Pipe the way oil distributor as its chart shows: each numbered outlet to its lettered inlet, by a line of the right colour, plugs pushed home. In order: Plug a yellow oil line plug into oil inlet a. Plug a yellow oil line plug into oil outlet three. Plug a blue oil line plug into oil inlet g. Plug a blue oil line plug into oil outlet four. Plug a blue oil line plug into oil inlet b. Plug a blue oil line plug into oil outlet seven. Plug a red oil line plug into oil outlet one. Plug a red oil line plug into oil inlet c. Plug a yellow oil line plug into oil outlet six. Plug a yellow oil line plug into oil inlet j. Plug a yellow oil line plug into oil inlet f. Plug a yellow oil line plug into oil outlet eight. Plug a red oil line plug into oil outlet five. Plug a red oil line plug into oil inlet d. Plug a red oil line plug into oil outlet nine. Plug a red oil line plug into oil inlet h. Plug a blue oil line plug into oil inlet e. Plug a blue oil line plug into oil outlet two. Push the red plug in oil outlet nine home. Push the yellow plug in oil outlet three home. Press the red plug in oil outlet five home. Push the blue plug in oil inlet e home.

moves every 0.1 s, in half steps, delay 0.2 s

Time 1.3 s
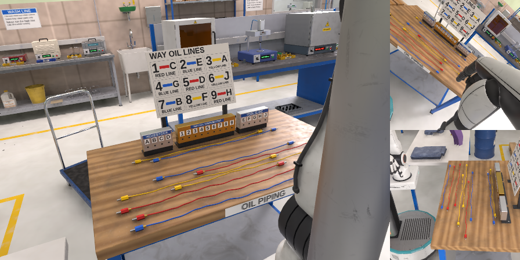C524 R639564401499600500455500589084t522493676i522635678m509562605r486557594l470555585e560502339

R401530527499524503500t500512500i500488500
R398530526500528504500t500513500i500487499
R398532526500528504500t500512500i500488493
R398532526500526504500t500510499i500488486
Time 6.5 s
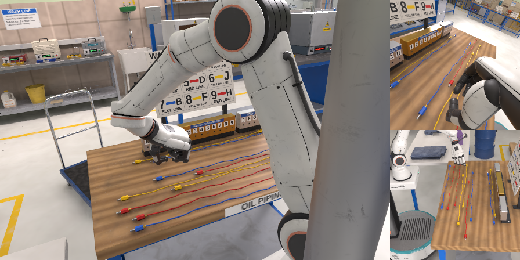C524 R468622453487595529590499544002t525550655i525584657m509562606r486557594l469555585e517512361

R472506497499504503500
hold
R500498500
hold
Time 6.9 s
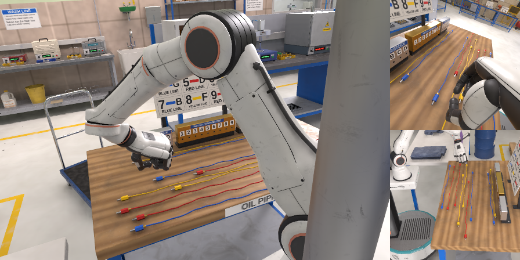C524 R458624451489594531592499538002t525550655i525584657m509562606r486557594l469555585e511516363

hold
hold
R504498500
R506496498
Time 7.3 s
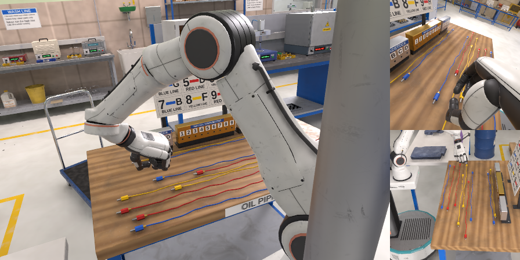C524 R458624451488595530592500538002t525550655i525584657m509562606r486557594l469555585e511515363

hold
R504496500
hold
hold
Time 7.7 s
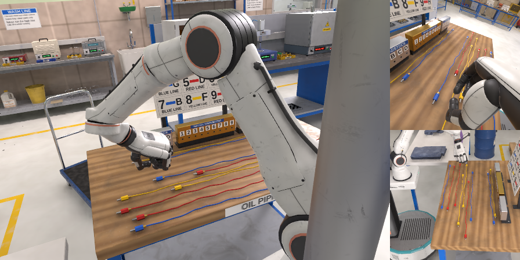C524 R458624451488595530592500538002t525550655i525584657m509562606r486557594l469555585e512515363

B501500500
B508499500
B522498500
B537496500
B547495500
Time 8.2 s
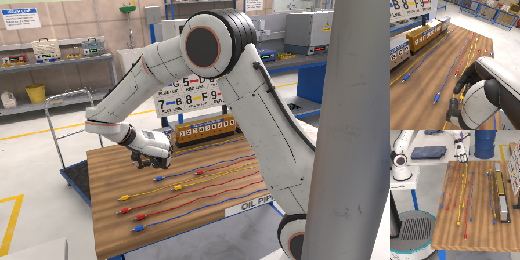C524 R457623454487594531592500538002t525550655i525584657m509562606r486557594l469555585e510515367

B553495501
B554495501
B551495500
B544496500
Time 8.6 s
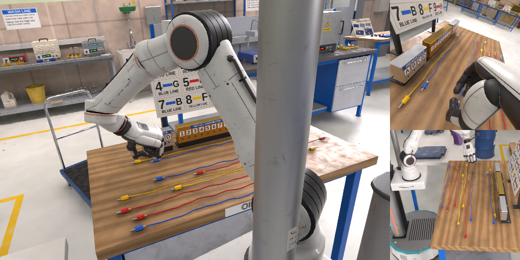C524 R448624476488595530592500539002t525550655i525584657m509562606r486557594l469555585e502515388

B530497500
B516498500
hold
hold
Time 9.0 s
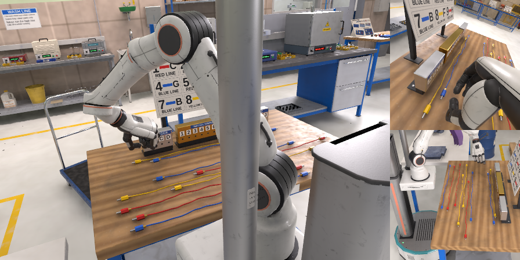C524 R442624489488595530592500539002t525550655i525584657m509562606r486557594l469555585e496515401

hold
hold
hold
hold
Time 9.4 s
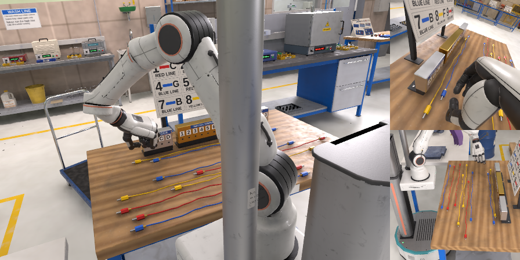C524 R442624489488595530592500539002t525550655i525584657m509562606r486557594l469555585e496515401

hold
R500504507
R496514517
R491530531
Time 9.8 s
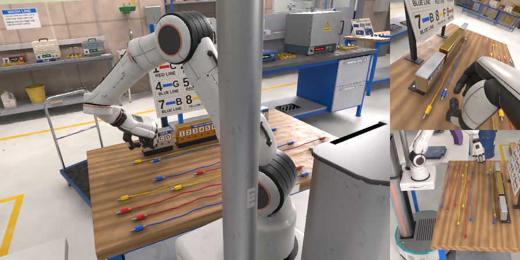C524 R442624490488594530592500539002t525550655i525584657m509562606r486557594l469555585e496516402

R487542546
R483556563
R482564568
R486568549
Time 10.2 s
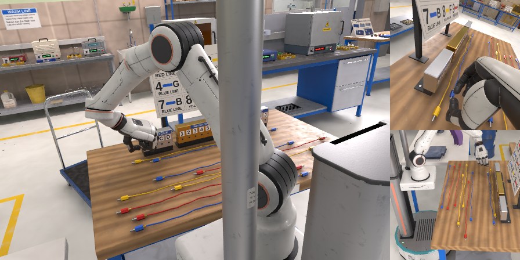C524 R439634500488595530592499538002t525550655i525584657m509562606r486557594l469555585e489523409

R493560526
R498540508
R501520502
R503508498
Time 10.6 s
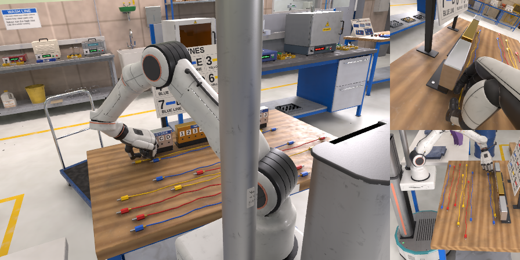C524 R436647507488595530592499538002t525550655i525584657m509562606r486557594l469555585e483532416

hold
hold
R504498495
R507498489
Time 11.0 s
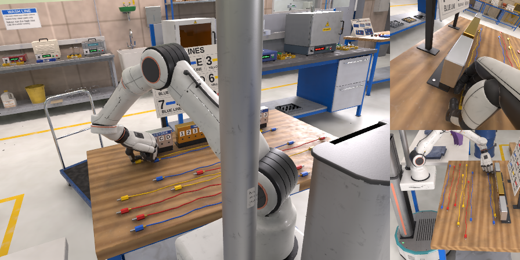C524 R436648507488595530592500539002t525550655i525584657m509562606r486557594l469555585e483533416

R511498479
R517498463
R522498453
R519498459
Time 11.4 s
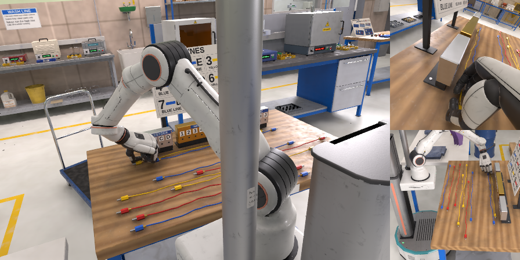C524 R438648503488594530592500539002t525550655i525584657m509562606r486557594l469555585e484530414

R515500474
R508500486
R505496492
R505488497
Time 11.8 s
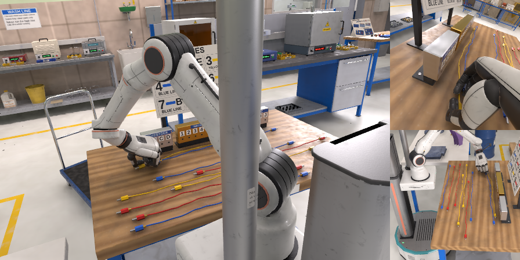C524 R441648496487594531592500539002t525550655i525584656m509562606r486557594l469555585e486526411

R503478498498496501500
R503480501496484500500
R504488500496474500500
R504492500494468499500
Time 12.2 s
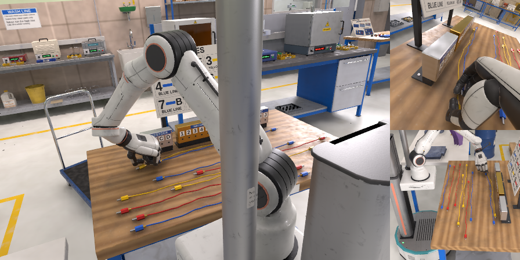C524 R441645496486595528590500544002t525550655i525584656m509562606r486557594l469555585e488524409

R504492500493464500500
R506492501493462500500
R506492501493462500500
R504490500493464497500
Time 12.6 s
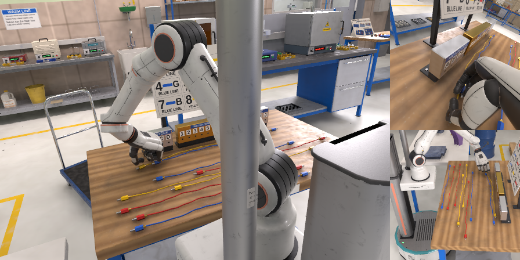C524 R441644496480596519575503566002t525550655i525584656m509562606r486557594l469555585e495518407

R504490500493464497500
R503492498493464497500
R504492500493464497500
R504492500494464499500
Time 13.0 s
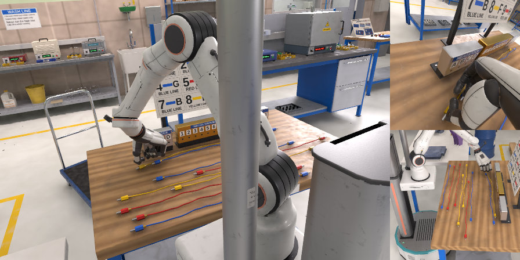C524 R441643495479598507553505584002t525550655i525584656m509562606r486557594l469555585e501515406

R506490498496464498500
R505492497495464496500
R503492498495464496500
R503494498497462495500
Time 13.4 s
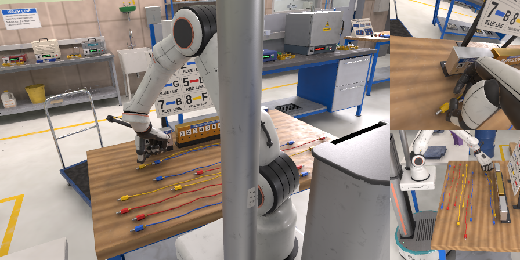C524 R442642494482598498528508596002t525550655i525584656m509562606r486557594l469555585e506512405

R505496497497464495500
R505496497497464495500
R505494497497464495500
R503494498497462495500
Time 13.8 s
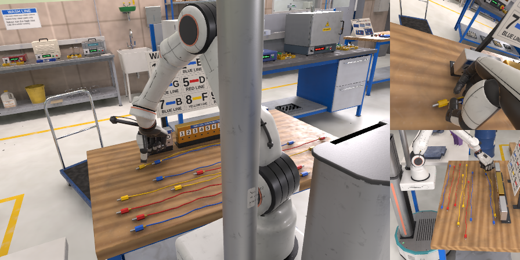C524 R443641494488599490500510600002t525550655i525584656m509562606r486557594l469555585e509511405

R502494499498462494500
R500494500498466494500
R498494501497470495500i500502501
R499496503498478497500
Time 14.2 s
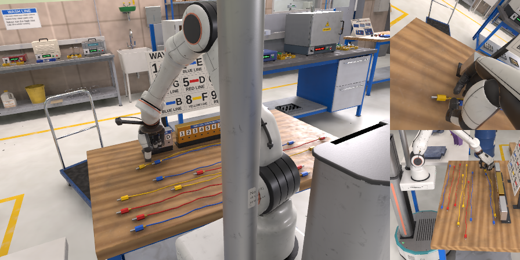C524 R444641493497599487473512596001t525550655i526582656m509561606r486557594l469555585e510511406

R499496506499486498500
R498496504
Ri499504501
hold
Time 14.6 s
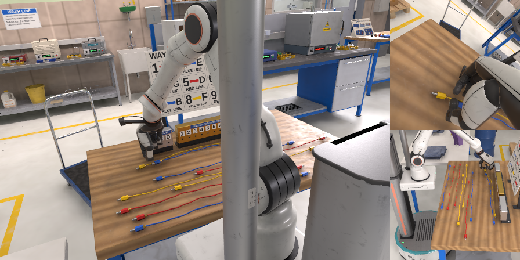C524 R444641493500599486462513592001t525550655i526582657m509561606r486557594l469555585e511511407

hold
R498500501500496500500i499505500
R498504501500492500500
R497510499500488500500
R496516498501482502500
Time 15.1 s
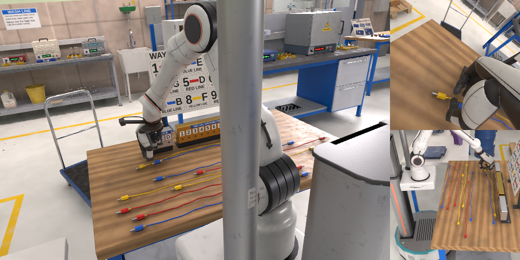C524 R443641493501599487460512591002t525550655i525584656m509562606r486557594l469555585e511512407

R497522495502478503500i500499500
R498524494505476504500i500498500
R500524496505482504500i500497500
R501518497
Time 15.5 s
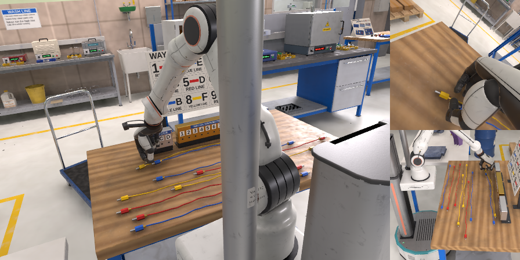C524 R442645493501599489446510584003t525550655i525586657m509562606r486557594l469555585e510513410

R503512498
R502506496
R501502497
hold
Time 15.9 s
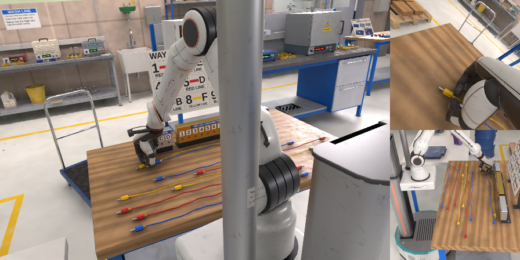C524 R442649492501600491442508581002t525550655i525584657m509561606r486557594l469555585e509514411

hold
hold
hold
R501500497
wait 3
R502496496t500504500i501495500
R502494496
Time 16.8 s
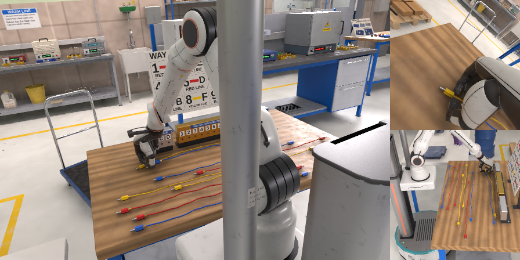C524 R442649492500600491442508581002t525550655i525584656m509561606r486557594l469555585e509514412

R502494499t500504500i501495500
Rt499504500i500495500
Rt500504500i500495500
Rt500500499i500499499
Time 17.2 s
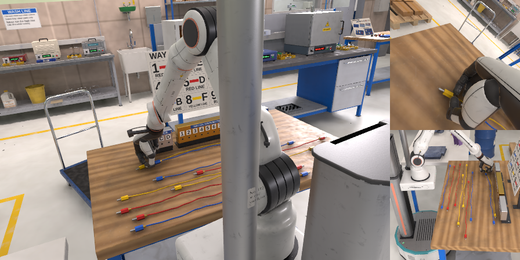C524 R442648492500600491442508581000t524554655i526579657m509561606r486557594l469555585e510514411

Rt501503497i501497497m500500498r500500498l501500498
R502496499t501503497i501497497m500499495r500500496l501501496
R502494499t500504499i500496499r500500496
R502488499t500504499i500496499m500500495r500500496l501501496
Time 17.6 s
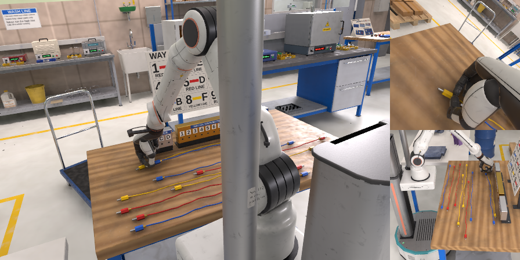C524 R442648492501600491442508581000t525555654i527576655m509561603r486557592l470556583e510514411

R502478499t500504498m500500495r500500496l501501497
R502468499t501506497i501495497r500500496l501501497
R502462499i501494497m500500496r500501496l500501497
R502462499m500500496r500501496l500501497
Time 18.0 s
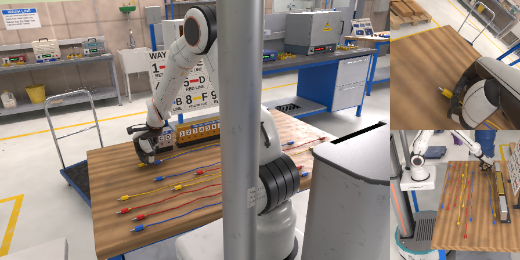C524 R442644492500600491442507581000t524555654i526576656m509561597r486557587l470557579e511512409

R502476499m500500496r500501496l500501497
R502492499m500501496r499501496l500501497
hold
Rt501507496m500502498r499502498l500501498
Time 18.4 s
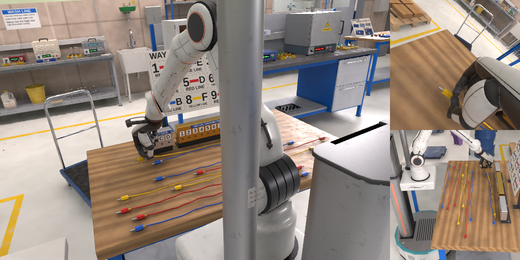C524 R442639492500600491442508581000t524555654i526576656m509561592r486558582l469558574e513511407

hold
R503496498500504500500
R506496494500510500500t500504498i500497499m500501499r500502499
R508496490500516500500
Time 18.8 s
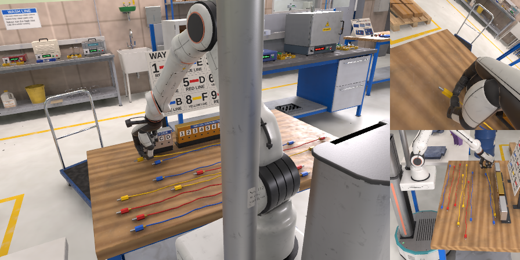C524 R442639492500600491443508582000t525556654i526576656m509563590r485560580l469560573e513511407

R510494489502522499500r500501500
R510492489502526499500t501505498i501496498
R510494489502528499500t501506497i501495497
R510494489502528499500t501508496i501493496r500500499
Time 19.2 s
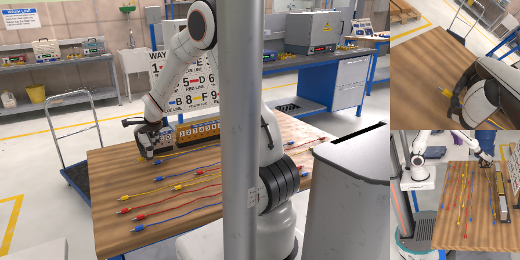C524 R444638490499600491457508590000t524556655i526576656m509564589r486561580l469560573e513509403

R511494488502530499500
R513492487503534498500t501509496i501492496
R513492487503538498500
R512492485502538496500
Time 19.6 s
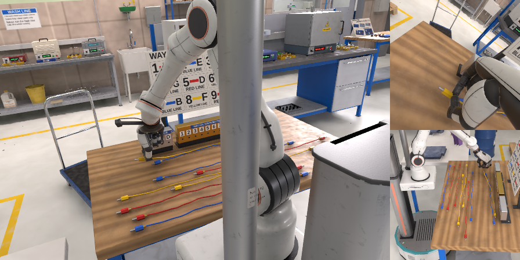C524 R446637488497600493480506598000t524556655i526576656m509564589r486561579l469559572e513508400

R514492484502538496500
R513492487502538496500
R513494487501538497500
R512494485501536497500
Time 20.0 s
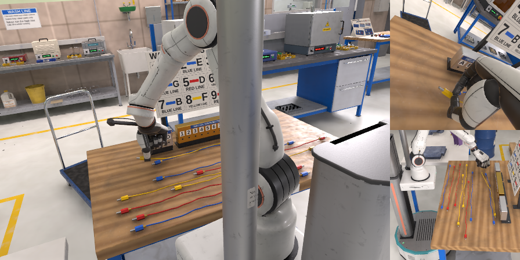C524 R448636485496600496509504599000t524556655i526576656m509564589r486561579l469559572e512508397

R514494484500538496500
R512492485500538496500
R512494485500538496500
R512494485500538496500
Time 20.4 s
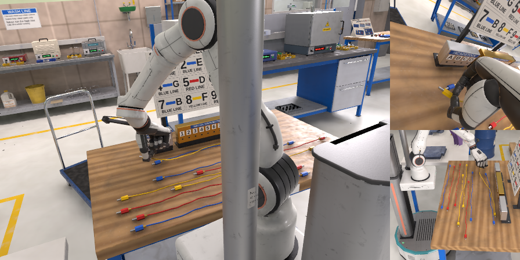C524 R450634483497600498537503593000t524556655i526576656m509564589r486561579l469559572e509509397

R512494485498538497500
R513494487498536497500
R514496484498538497500
R512494485498538497500
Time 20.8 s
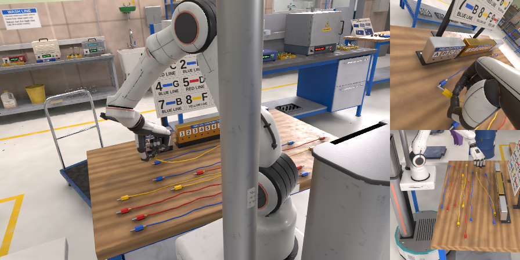C524 R453633480498600499562502578000t524556655i526576656m509564589r486561579l469559572e505510398

R513494487498538497500
R513494487498538497500
R510494486498534497500
R510494486498532497500
